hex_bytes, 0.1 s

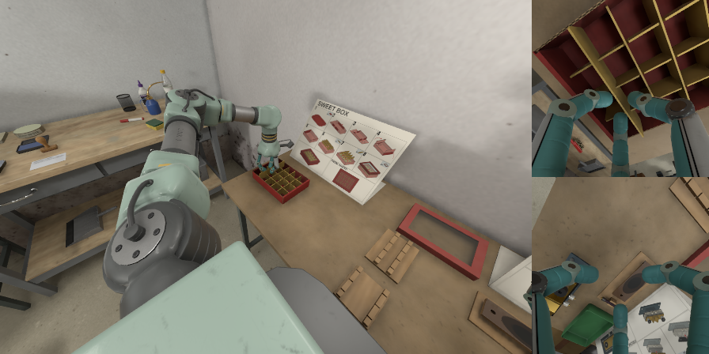R 467 370 26, 0 100 0, 67 0 75, 53, tips 0 -35 136, 30 18 136, -30 17 136. L 12 515 602, 0 100 0, 64 0 -77, 22, tips 0 19 146, 16 -10 146, -16 -9 146. Base. Head 52 43. Camera 1410, 0 69 73, 100 0 0

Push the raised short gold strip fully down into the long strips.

8008008008008008009FC800800800800800800800800800800800800800800800E828007F4800800800800800800800800800800800800
